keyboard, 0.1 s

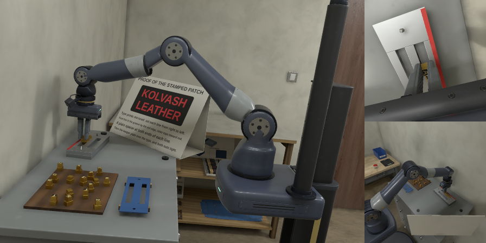R -328 375 1163, -1 100 -1, -100 -1 7, 11. Base. Camera 1379, 3 23 97, 99 -11 0

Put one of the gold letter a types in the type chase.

> f4 w1 x3
